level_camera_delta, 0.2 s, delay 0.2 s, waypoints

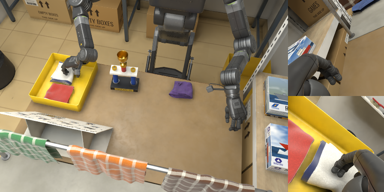R -389 1143 873, -11 99 3, -96 -11 27, 48, tips 15 15 124, 24 78 125, 6 79 125, -10 40 66, -21 39 59. L 407 1061 526, 6 97 -23, -23 24 94, 31, tips 15 -24 124, 24 -69 126, 6 -70 125, -10 -41 66, -21 -39 60. Base. Camera 1173, 1 84 54, 100 -1 0

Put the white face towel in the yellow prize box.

R502501499500500498499t500500500i499498500m500498500r500500500l500500500 L500500500500500500501t500500500i500500500m500500500r500500500l500500500 B500500500
